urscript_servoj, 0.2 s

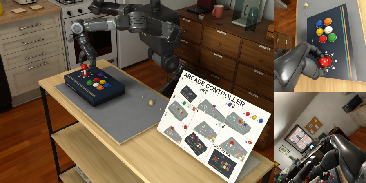R joints 94 52 -25 133 -116 70 -52, 396 -116 468, 34 94 -3, 93 -33 16, 96, tips 15 -12 123, 21 106 124, 4 106 125, -13 107 122, -28 104 102. L joints 126 16 -126 60 123 -97 163, 596 180 119, 24 -28 -93, 61 -70 37, 29, tips 15 -23 124, 24 -68 126, 7 -65 126, -10 -40 66, -21 -39 59. Torso joints 201. Camera 1039 1645 909, -39 -75 -54, -89 46 0
servoj([1.6421, 0.9084, -0.4323, 2.3187, -2.0230, 1.2229, -0.9140]) # right
rq_move(0) # right
set_thumb([0.015, -0.012, 0.123]) # right
set_index([0.021, 0.106, 0.124]) # right
set_middle([0.004, 0.106, 0.125]) # right
set_ring([-0.013, 0.107, 0.122]) # right
set_little([-0.028, 0.104, 0.102]) # right
servoj([2.2049, 0.2879, -2.1971, 1.0441, 2.1440, -1.6997, 2.8493]) # left
rq_move(178) # left
set_thumb([0.015, -0.023, 0.124]) # left
set_index([0.024, -0.068, 0.126]) # left
set_middle([0.007, -0.065, 0.126]) # left
set_ring([-0.010, -0.040, 0.066]) # left
set_little([-0.021, -0.039, 0.059]) # left
set_torso([0.201])

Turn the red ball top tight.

rq_move(223) # left
set_thumb([0.016, -0.035, 0.122]) # left
set_index([0.023, -0.059, 0.124]) # left
set_middle([0.006, -0.061, 0.124]) # left
set_ring([-0.010, -0.040, 0.064]) # left
set_little([-0.021, -0.039, 0.057]) # left
